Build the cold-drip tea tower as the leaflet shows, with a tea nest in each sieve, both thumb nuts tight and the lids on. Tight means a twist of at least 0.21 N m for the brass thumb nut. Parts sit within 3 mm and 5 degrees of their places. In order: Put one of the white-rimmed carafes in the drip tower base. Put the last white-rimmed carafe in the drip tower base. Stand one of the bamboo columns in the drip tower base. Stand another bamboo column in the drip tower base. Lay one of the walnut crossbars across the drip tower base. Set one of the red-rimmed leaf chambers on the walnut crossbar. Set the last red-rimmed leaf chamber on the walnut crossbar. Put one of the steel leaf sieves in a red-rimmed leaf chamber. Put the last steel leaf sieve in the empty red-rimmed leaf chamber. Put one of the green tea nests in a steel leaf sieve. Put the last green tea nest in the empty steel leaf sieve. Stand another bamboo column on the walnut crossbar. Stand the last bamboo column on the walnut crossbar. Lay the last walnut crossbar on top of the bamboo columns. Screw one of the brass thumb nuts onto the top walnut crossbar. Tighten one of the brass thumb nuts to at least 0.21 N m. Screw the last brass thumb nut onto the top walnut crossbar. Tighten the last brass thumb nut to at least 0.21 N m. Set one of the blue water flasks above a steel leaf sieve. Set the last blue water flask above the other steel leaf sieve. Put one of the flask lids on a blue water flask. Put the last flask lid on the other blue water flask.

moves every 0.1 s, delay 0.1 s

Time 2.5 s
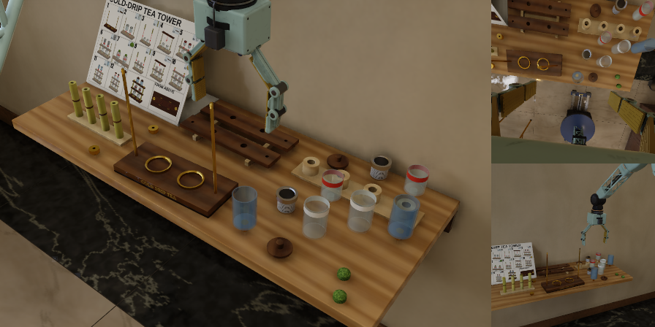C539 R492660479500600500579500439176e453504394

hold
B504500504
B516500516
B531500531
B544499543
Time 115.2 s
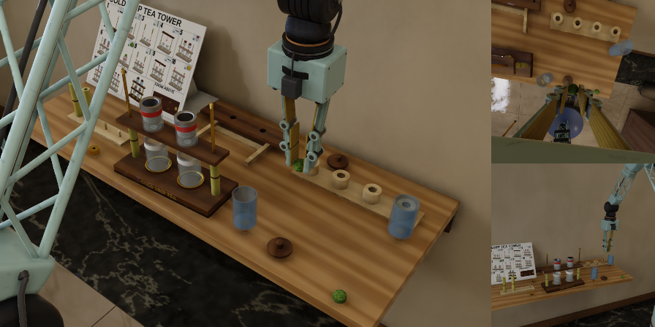C539 R524673464501600500582499443027e485495406

R460475533
R460478533
R459481534
R459482535
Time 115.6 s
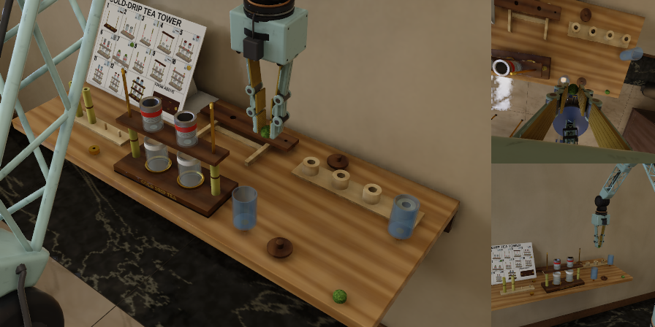C539 R507663478501600499582499443027e472491408

R458483535
R458485535
R457489535
R456492536
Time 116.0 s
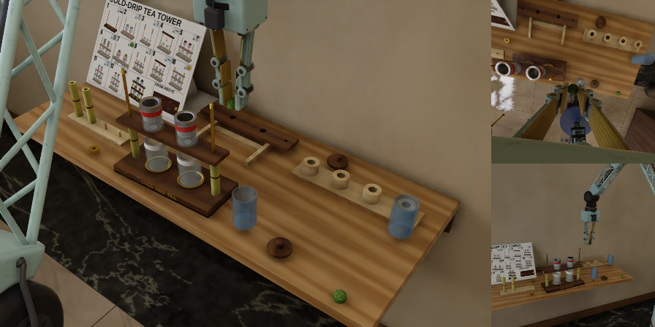C539 R490656493501600499582499443027e461490412

R456498536
R457506535
R461519532
R466531528
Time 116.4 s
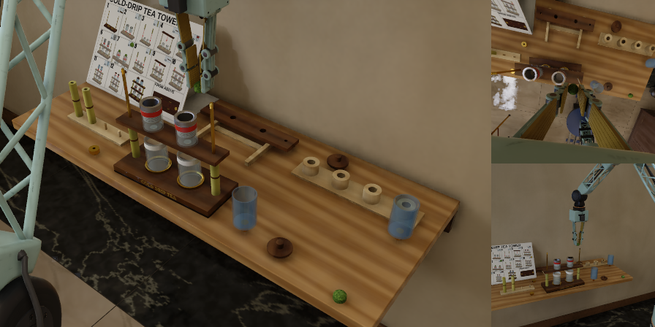C539 R470657510501600498582498443027e449496423

R477540519
R487542511
R495534504
R498522501
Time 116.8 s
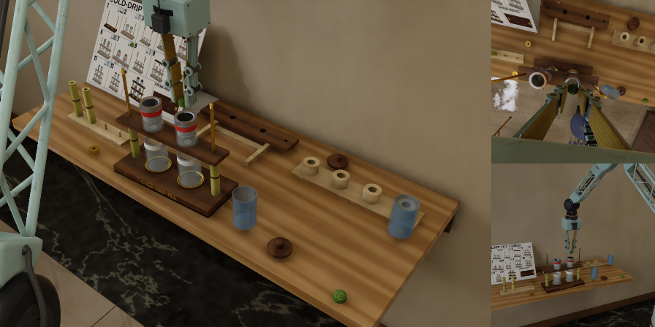C539 R463672515500600498582499443027e447504433

R500510500
hold
hold
hold
R500504499
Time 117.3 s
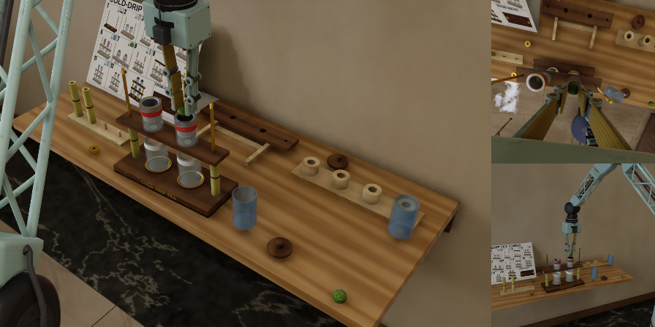C539 R463676515500600500582500443027e448506435

R501507498
R501508499
R500506499
hold
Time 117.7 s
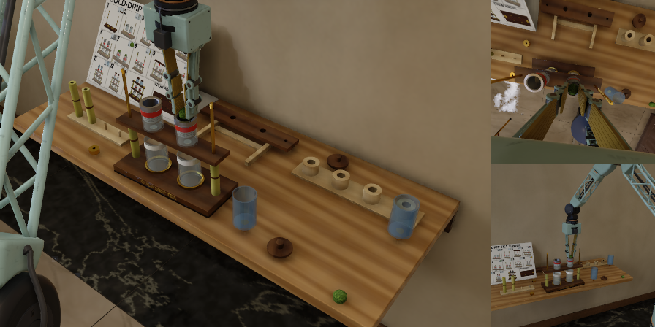C539 R463679515500600500582500443027e449507437

R500501500
hold
hold
R500500500500500500516
hold
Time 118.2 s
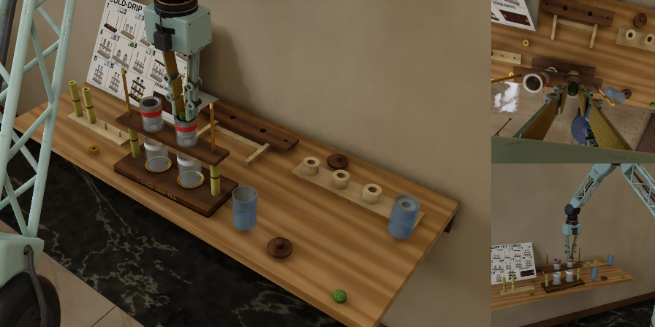C539 R463679515500600500582500443027e449507437

hold
hold
hold
hold
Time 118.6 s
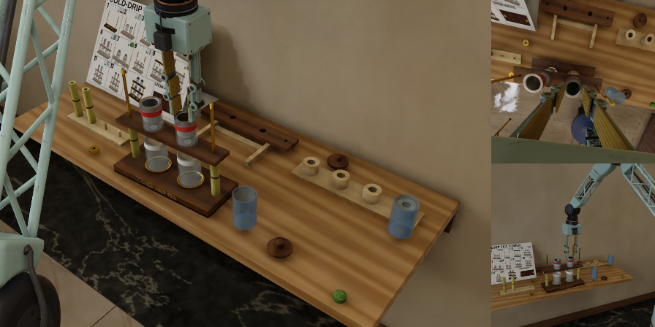C539 R463679515500600500582500443043e449507437

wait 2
R500494500
R500486500
R502472498
R504461495
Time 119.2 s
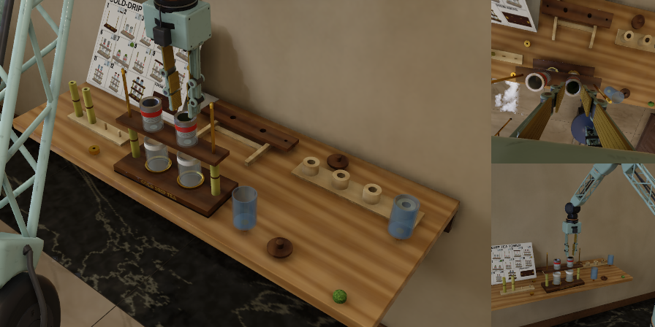C539 R463673515500600500582500443043e448504433

R510454489
R516455483
R525462475
R531471469
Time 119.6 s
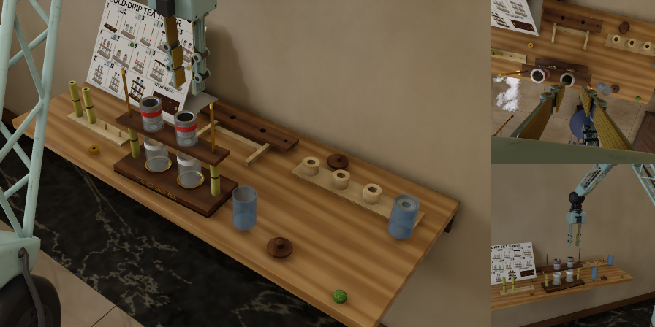C539 R470654508500600501582501443043e450493419

R536483464
R538493461
R539501461
R538506461498500499503
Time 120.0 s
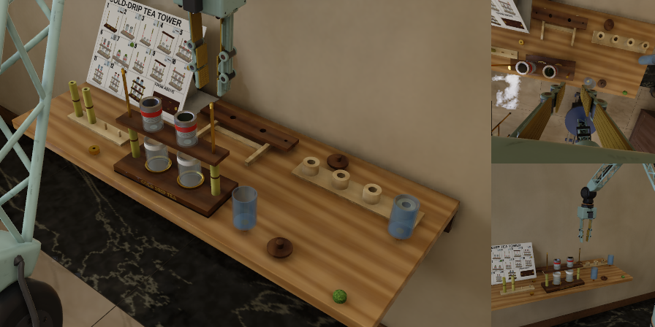C539 R483649494499600502582502443043e455488409

R538511461
R538514461
R537516462
R537517462
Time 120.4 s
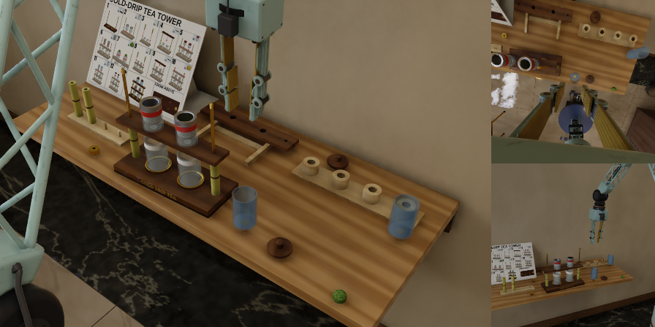C539 R499654477499600501582502443046e463485402

R537519462
R536521462
R535523464499501499503
R534525465
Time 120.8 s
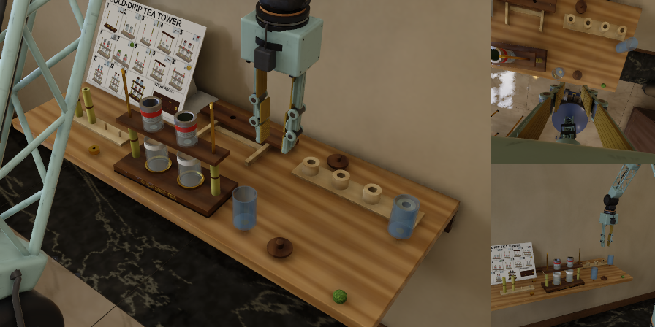C539 R515662461499600501582502443046e474486398

R534528465
R533529466
R532532467
R529535469
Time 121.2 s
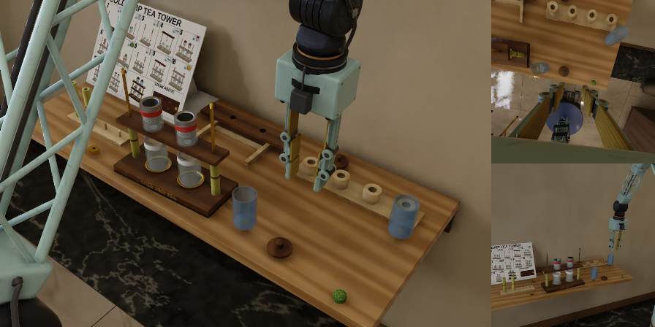C539 R530676444498600501582502443049e490492396

R528539471
R526541473
R522545476
R519548479
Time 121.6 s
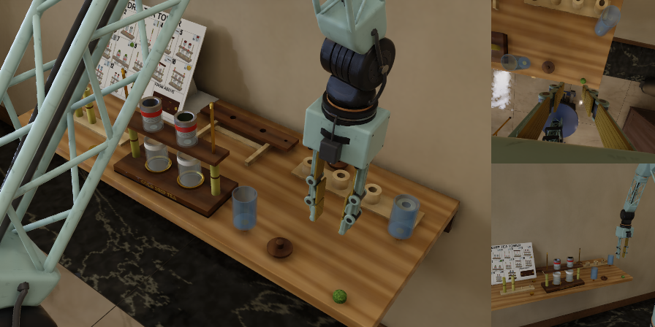C539 R540691434498600501582502443049e502499397

R516550484
R513551488
R508550492
R505545495
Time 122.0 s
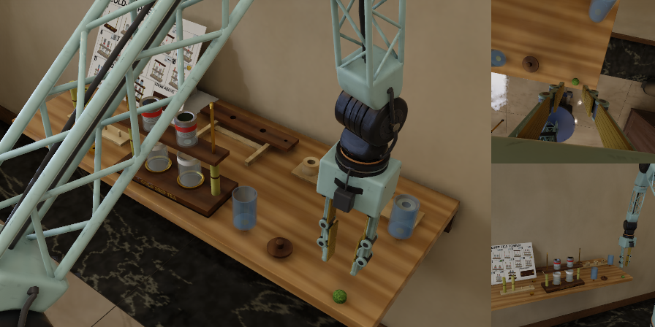C539 R547712427498600500582502443049e518513403

R502533498
R500521499500500498500
R499509500
hold
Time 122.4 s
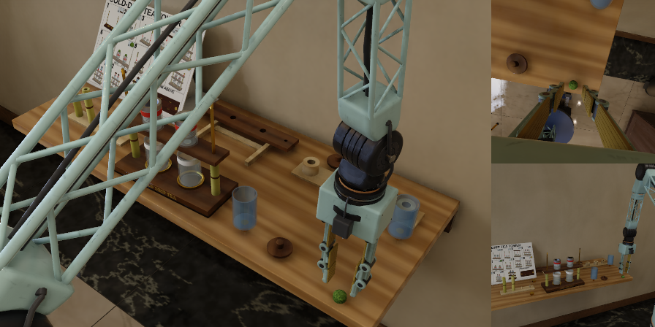C539 R547725427499600500582501443049e527526409

R500500500
hold
R501501500
R500505500
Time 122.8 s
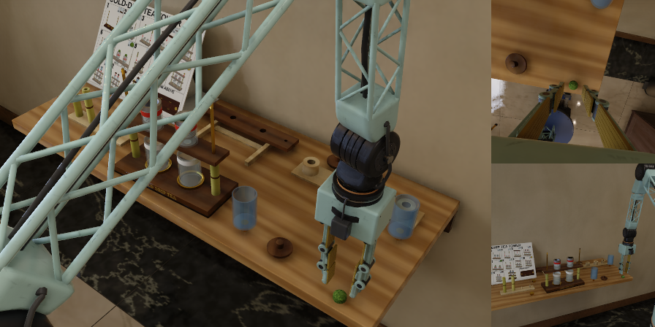C539 R547725427500600500582500443049e527526409

R500511500
R500517501
R500520500
R500517500
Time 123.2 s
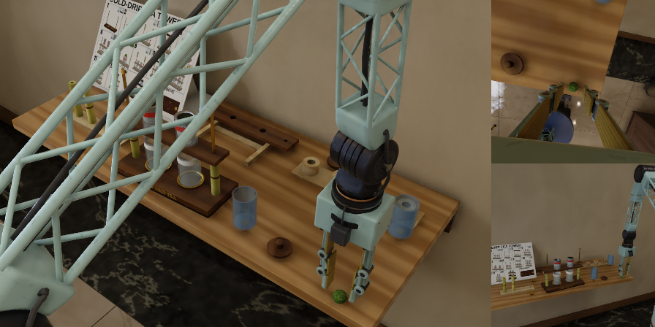C539 R547730427500600500582500443049e529529411

R500511500
hold
hold
hold
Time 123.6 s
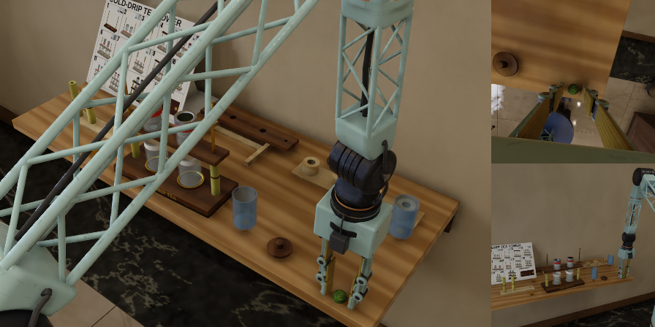C539 R547735427500600500582500443049e531534413

R500500500500500500473
hold
hold
hold
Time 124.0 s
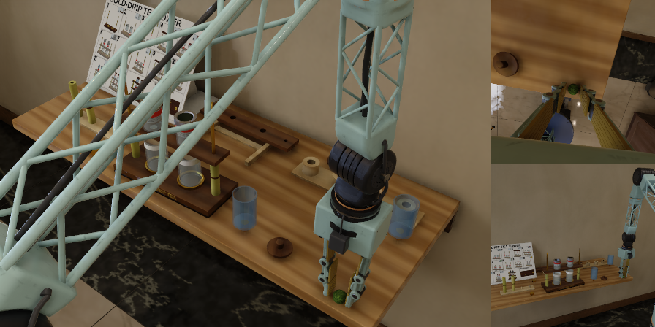C539 R547735427500600500582500443027e531534413

hold
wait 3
R500493500
R500485500
R497471501
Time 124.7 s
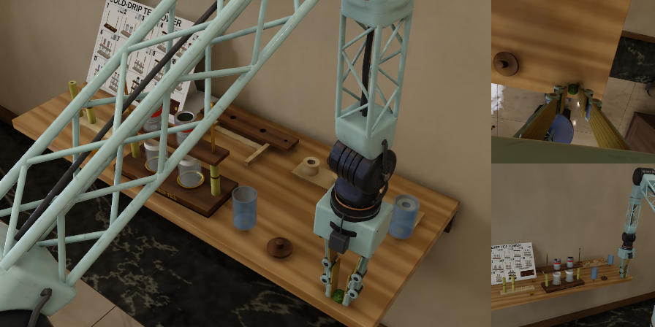C539 R547733427500600500582500443027e530531412

R493460504
R486453509
R478454514
R470459518
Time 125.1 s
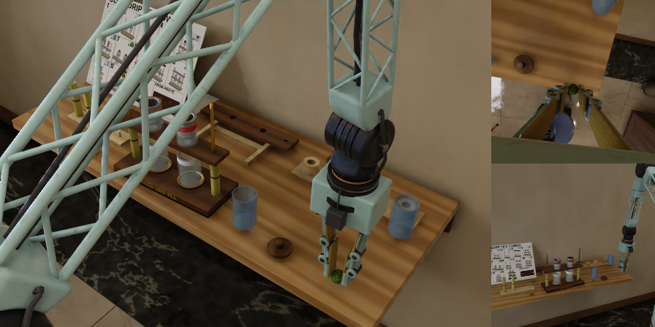C539 R544718429501600501582500443027e521519408

R464463522
R460470525
R457474526
R456478527
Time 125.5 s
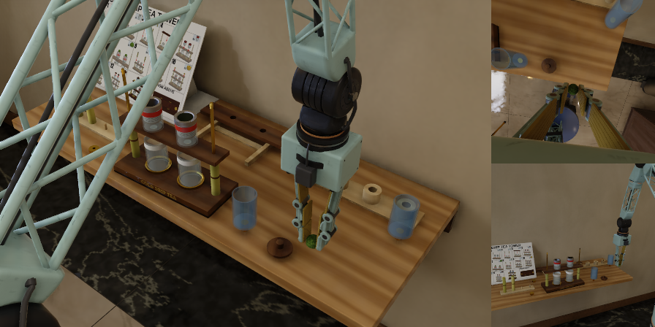C539 R527700439502600500582499443027e497503409

R455481527
R454484528
R453485529
R453487530
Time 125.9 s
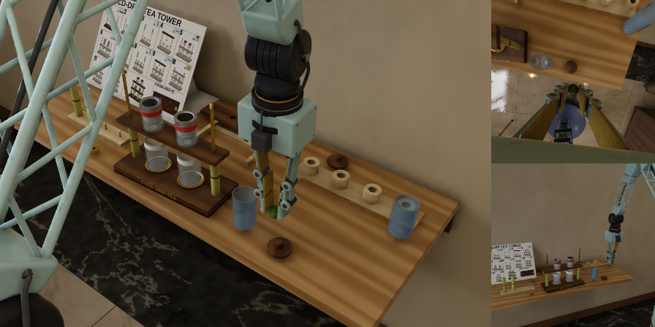C539 R511692449502600499582498443027e484499412

R453488530
R453489531
R454488532
R455489533
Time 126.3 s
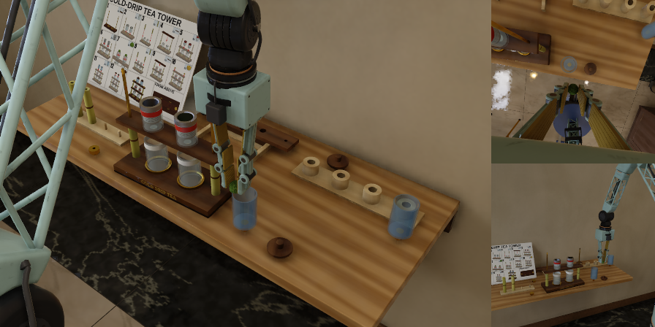C539 R488686464502600499582498443027e465495417

R456488534
R457488536
R458489538
R460489540
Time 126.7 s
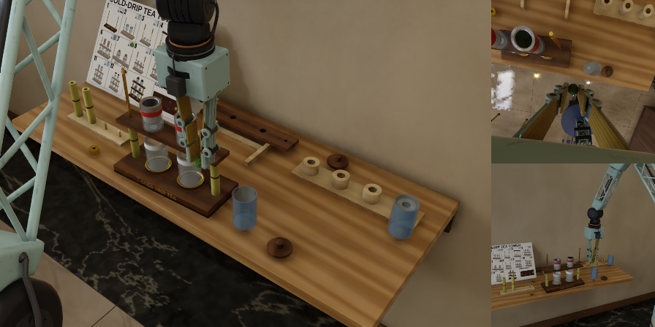C539 R472681477502600499582498443027e454495420

R462489541
R465489543
R469489547
R473489550
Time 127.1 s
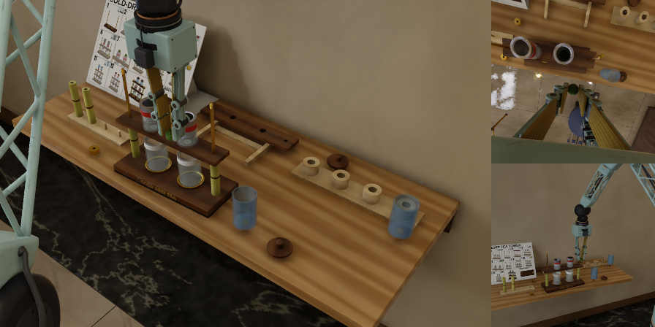C539 R455675497501600499582498443027e442498427

R477490552
R479493553
R480496552
R483503545
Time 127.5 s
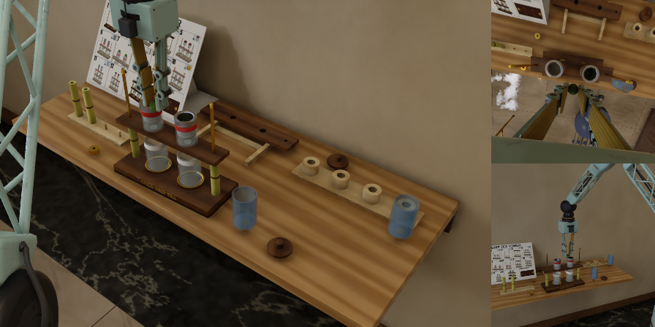C539 R446671516500600498582498443027e438503434

R487509535
R493513521
R497514508
R499510501
